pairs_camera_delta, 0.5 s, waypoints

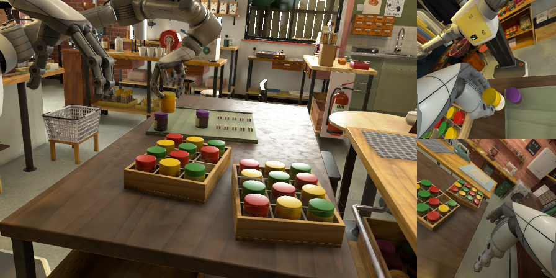R -219 -86 564, -7 95 32, 98 13 -17, 104, tips 9 -10 133, 25 112 135, 6 113 135, -11 113 131. L -126 -142 1101, -7 94 32, 91 -8 41, 36, tips 14 -22 134, 26 -75 135, 6 -73 135, -11 -46 60. Base. Camera 365, 6 -95 -32

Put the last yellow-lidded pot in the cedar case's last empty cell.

R: position x=+0 y=+0 z=+0 thumb thumb_x=+0 thumb_y=+0 thumb_z=+0 index index_x=+0 index_y=+0 index_z=+0 ring ring_x=+0 ring_y=+0 ring_z=+0 | L: position x=+47 y=+45 z=-124 rotation rx=+2.1 ry=-33.3 rz=-11.4 grip=-15 thumb thumb_x=+1 thumb_y=-18 thumb_z=-4 index index_x=-1 index_y=+10 index_z=-3 middle middle_x=+0 middle_y=+7 middle_z=-2 ring ring_x=+0 ring_y=+1 ring_z=+1 | base forward=+0 left=+0 turn_left=+0.0
